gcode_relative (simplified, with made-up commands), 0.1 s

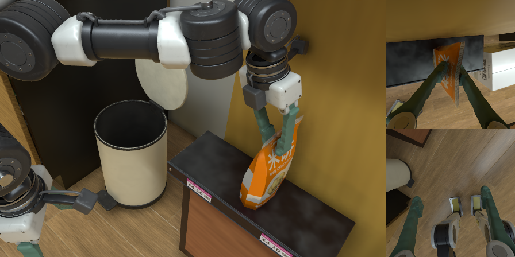R 353 34 593, 10 10 -99, 0 -99 -10, 124. L 745 167 689, 30 -7 -95, 49 -85 21, 16. Camera 527 -262 1142, 9 72 -69, 100 -7 6

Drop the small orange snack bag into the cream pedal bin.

T2 G91 G1 X-1.5 Y0.0 Z3.5 A0.0 B0.0 C0.0 S8.4
